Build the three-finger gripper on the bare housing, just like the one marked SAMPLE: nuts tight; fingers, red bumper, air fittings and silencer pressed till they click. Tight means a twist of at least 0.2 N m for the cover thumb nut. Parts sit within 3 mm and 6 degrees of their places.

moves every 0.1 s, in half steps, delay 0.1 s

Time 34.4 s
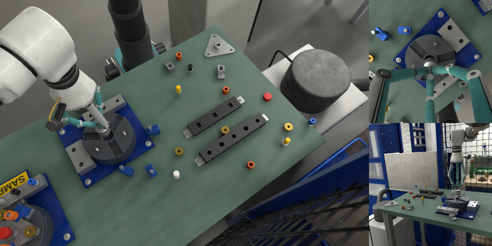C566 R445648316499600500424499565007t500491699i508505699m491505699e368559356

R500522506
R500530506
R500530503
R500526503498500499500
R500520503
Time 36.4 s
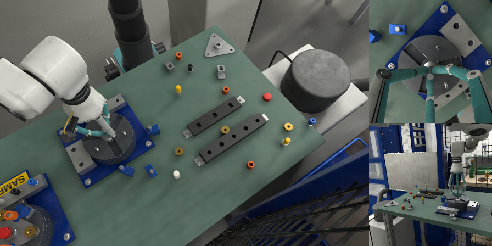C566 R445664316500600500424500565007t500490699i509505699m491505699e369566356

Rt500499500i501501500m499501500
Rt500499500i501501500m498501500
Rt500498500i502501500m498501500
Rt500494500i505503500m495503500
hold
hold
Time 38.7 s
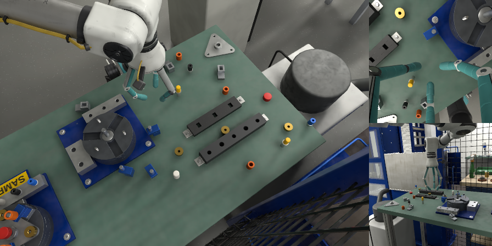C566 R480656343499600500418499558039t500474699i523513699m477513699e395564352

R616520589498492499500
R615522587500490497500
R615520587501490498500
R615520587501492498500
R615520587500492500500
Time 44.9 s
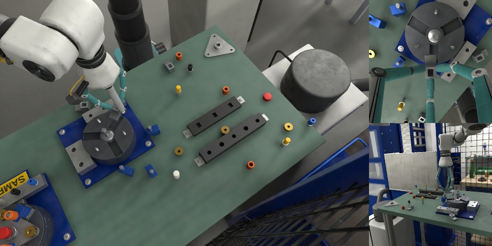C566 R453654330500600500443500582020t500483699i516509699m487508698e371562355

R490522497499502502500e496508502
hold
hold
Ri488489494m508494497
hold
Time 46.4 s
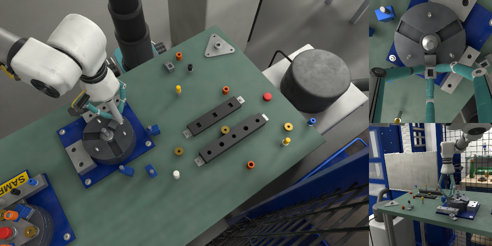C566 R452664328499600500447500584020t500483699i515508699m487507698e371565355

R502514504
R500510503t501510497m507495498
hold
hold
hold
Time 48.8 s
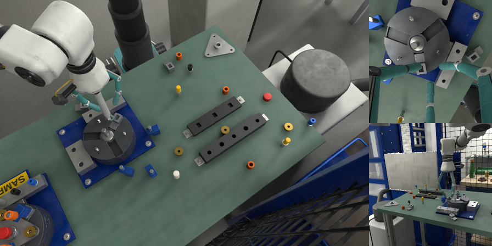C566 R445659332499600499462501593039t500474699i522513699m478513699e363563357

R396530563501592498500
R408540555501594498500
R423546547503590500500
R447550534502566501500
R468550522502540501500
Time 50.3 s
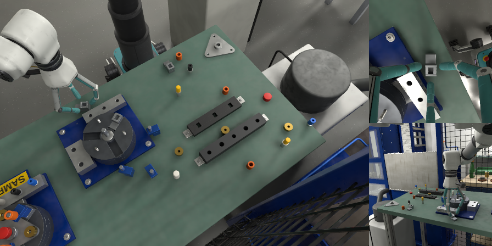C566 R421677345500600501541500591039t500474699i522513699m478513699e343567367

hold
R500502503
Rt500502500i499499500m502499500
Rt500504500i494496500m504498500
Rt500504500i492496500
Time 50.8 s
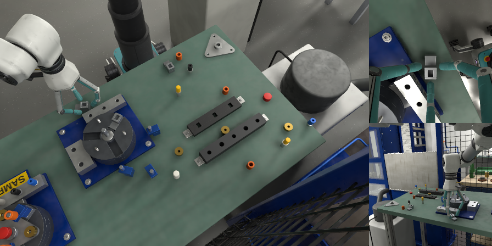C566 R421679345500600500541500591037t500475699i522512699m479513699e344569367

Rt500504500i497498500m504498500
Rt500504500i497499500m504497500
Rt500504500i501500500
Ri496497499m503498499
Rt500506498i491494497m508496497
Ri489494497m508495497
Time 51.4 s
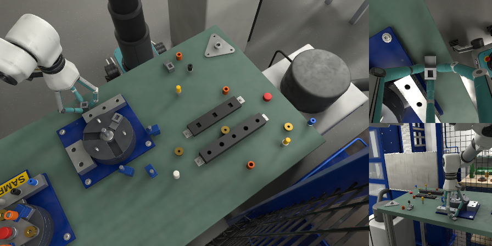C566 R421679345500600500541500591024t500481700i516509699m485509699e344569367

Rt500508498i490494497m509495497
hold
Ri491493497
hold
Ri490492496
Rt500508497m509495497
R502486501
R502466501i489492496
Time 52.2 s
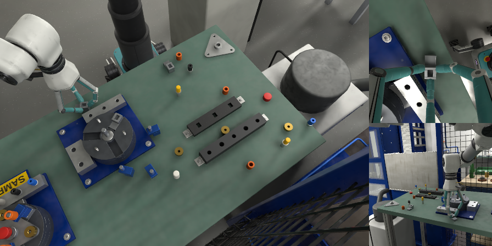C566 R421679345500600500541500591021t500482699i514509699m486508699e344569367

R504440498500502500500i489491496m509495497
R509416492500506500500t500509498m510495497
R522402477500520500500t500509497i488491495e501468496
R539398454500540500500t500510497i487490495m511494496e519470484
R557410430499558502500e544474470
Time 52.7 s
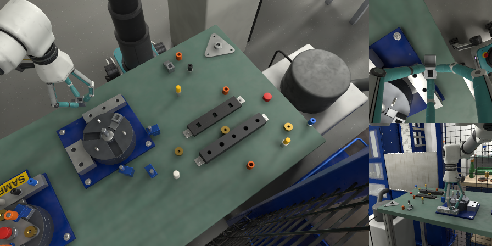C566 R423666343500600500546500589020t500482699i515509699m487508699e343565368

R573426412499570502500e570480458
R583440400500576500500
R585450394500576500500
R585458394500576500500
R585464394497576500500
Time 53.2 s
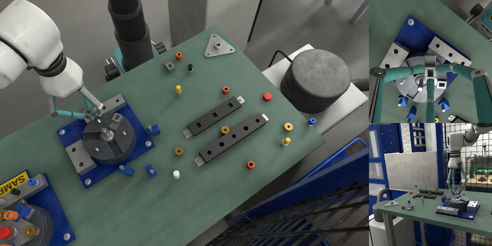C566 R437653324500600501582500558020t500483699i515509699m487508698e356561360

R579478402497576500500
R570502415497576500500
R552526436497564500500
R532542462
R514540483
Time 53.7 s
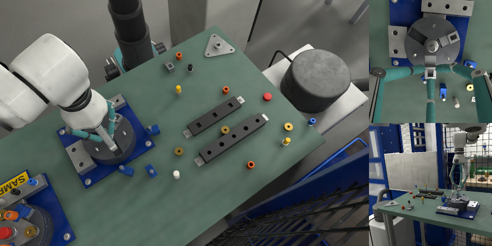C566 R452653307500600501599500511020t500483699i515509699m487508698e377563354

R505526497498506499500
hold
Ri486489494m510494497
hold
hold
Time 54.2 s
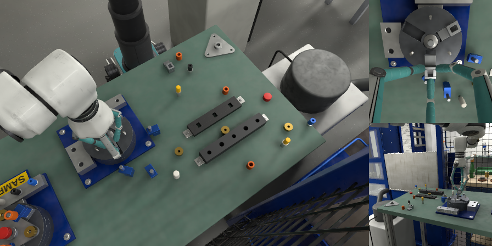C566 R453658305500600500600500506020t500482699i515508699m487508699e380565353

R500510503503500500500
R500522503505500497500
R502528504
R502526501
R502520504
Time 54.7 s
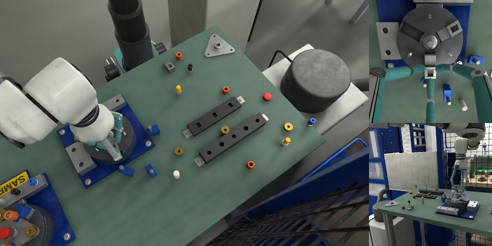C566 R453661305502600503600498506020t500482699i515508699m487508699e381567354

R500516503
R500514503
R500512503
R500514503
R502514504
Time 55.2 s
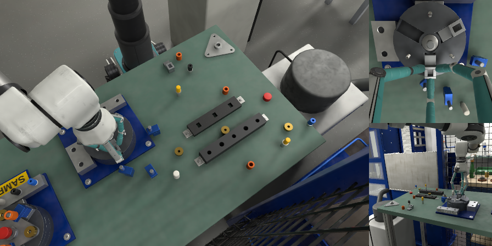C566 R453665305502600503600498506020t500482699i515508699m487508699e381570354

R502510504
hold
hold
R500500503502500501500t500507498i490492496m507496498
Rt500502499i497497499m502499499
R500498503t500499500i501500500m499500500
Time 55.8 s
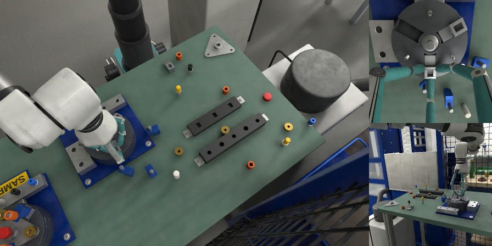C566 R453667305502600503600498506020t500482699i515508699m487507699e382571354

Rt500499500i501501500m499501500
Rt500499500i501501500m499501500
Rt500498500i502501500m498501500
Rt500495500i505502500m495503500
Rm494503500
Ri503502500
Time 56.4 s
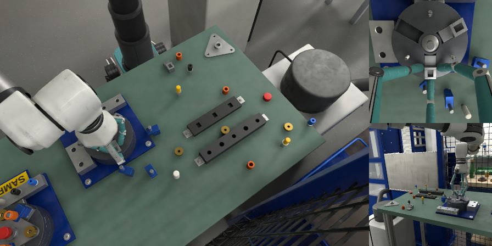C566 R453667305501600504600499506029t500478699i518510699m483510699e383571354

hold
hold
hold
R500476506
R504456511500496500500t500499500i501501500m498501500
R514442533498478499500
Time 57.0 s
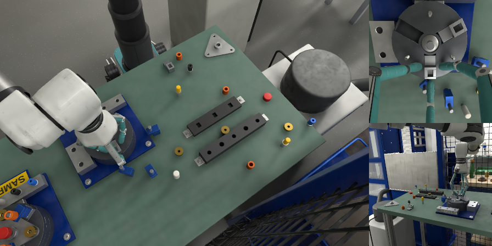C566 R453666305501600504600499507036t500475699i521512699m479512699e382570354

R526444559498458499500
R540460589498434499500e484474500
R550480611498420499500
R557496625498410499500
R560506630498408499500
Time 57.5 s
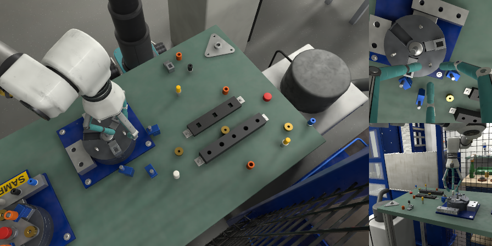C566 R459658319501600502591498541039t500474699i522513699m477513699e379565353

R559512632498406499500
R560514633498406499500
R560514633498406499500
R560514633498406499500
R560514633498406499500
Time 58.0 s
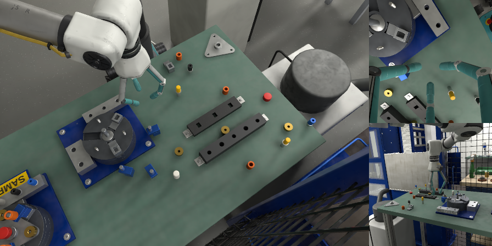C566 R471661345501600501548499588039t500474699i522513699m477513699e384566353

R559514632500406500500
R557516630500406500500e569508499
R557518627500408500500
R553524614498408499500
R543534597498412499500
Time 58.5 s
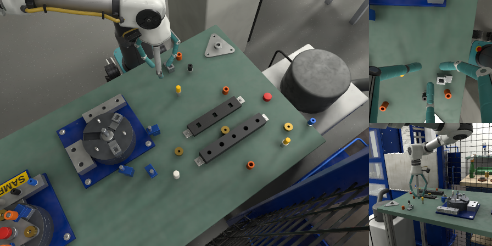C566 R482664370500600501485500599039t500474699i522513699m477513699e396568353

R530542570500432500500
R518546544500460500500
R509534521500482500500
hold
hold
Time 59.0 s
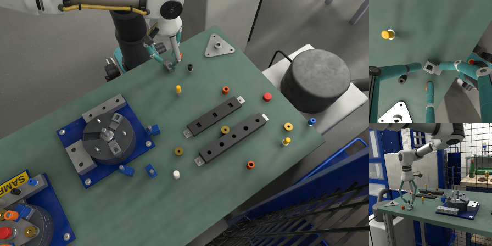C566 R487672381500600500451500587039t500474699i522513699m477513699e406572354

R500500503
hold
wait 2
R500512503
R500528503
R500536503
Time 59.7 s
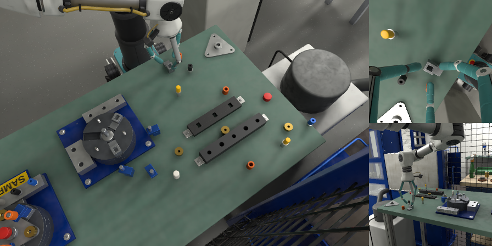C566 R487673381500600500450500587039t500474699i522513699m477513699e406573354

R502536504
R502524501
hold
hold
Rt500501500i498499500m502499500
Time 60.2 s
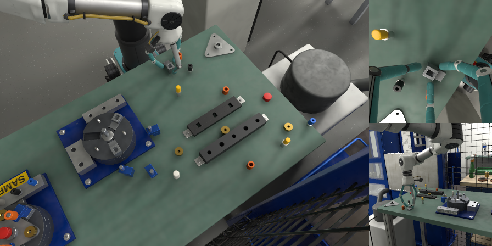C566 R487679381500600500450500587039t500474699i522513699m477513699e407576355

Rt500507500i496497500m506497500
Rt500509500m508496500
Rt500503500i496498500m503498500
Rt500503500i496498500m503498500
Rt500501500i498499500
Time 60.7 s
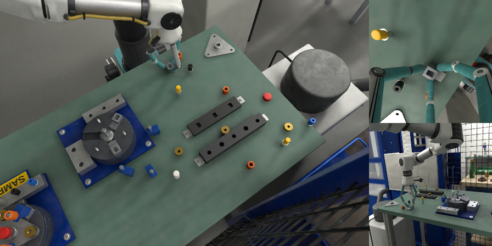C566 R487679381500600500450500587026t500481699i517510699m483510699e407576355

Rt500506499i494496498m507496498
Rt500506498i492495497m509495497
Rt500506498
Rt500506498i491496497m510495497
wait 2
R497476500500502500500
R492456494500508500500
R477440472500532500500e459464489
R458438451500558500500
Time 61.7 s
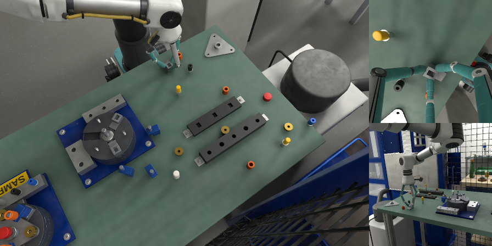C566 R486677381500600500451500587021t500485698i516508699m485508699e406575355

R437440425500578500500t500506499i489496497
R421446411500586500500t500507498i488495496m512495496
R410450399499588502500t500508498i487494496m513494496
R407454397500590503500i486494495m514493495
R409454394499590502500
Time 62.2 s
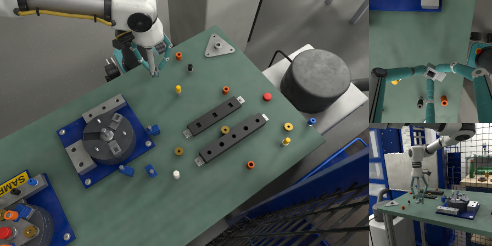C566 R474666366501600500497500600020t500485698i515509699m485508699e390569353

R409454394500590500500e400474515
R409454394500590500500m515494495e409472517
R407454394500590500500
R407454394499590502500
R407454394499590502500
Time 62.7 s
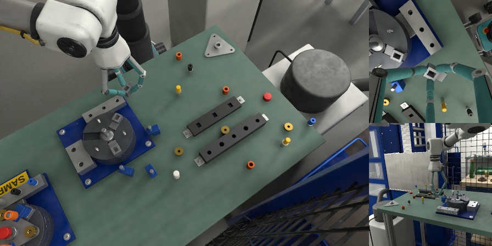C566 R456658344501600500556500583019t500486698i515509699m485508699e370563355

R408458395499590502500
R411466398500590500500
R419486407500590500500
R430510422499584502500
R452532448499562502500
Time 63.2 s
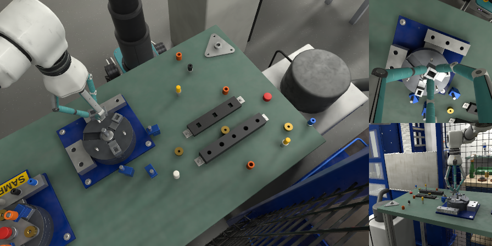C566 R438651323500600500594500534019t500486698i515509699m485508699e358561359

R474544472499536502500e499514502
R489534491499516502500
R498518499i486495496m516495495
hold
hold
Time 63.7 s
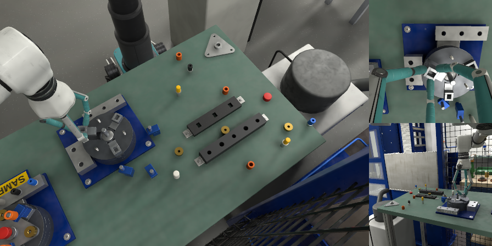C566 R432657315500600500600500507019t500486698i515509699m485509699e358563360

Rt500506498i485494495
hold
R500504503501502493500
R496516502503504484500
R493526502503504481500i484495495
R493528502
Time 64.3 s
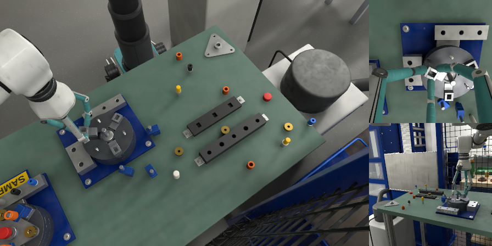C566 R432659315502600500600498506020t500486698i516509699m486509699e356564360

R496524505501502493500
R502518504
R502514504
R500510503
R500512503
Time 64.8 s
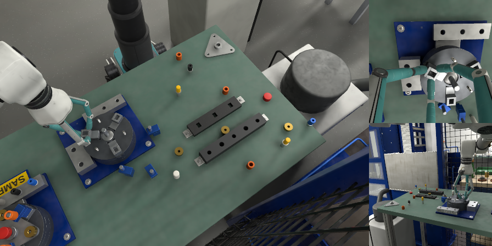C566 R432664315508600502600492504020t500487698i515510699m486509699e354566362

R500514503
R500514503
Rt500506499i485496496
R503506503
hold
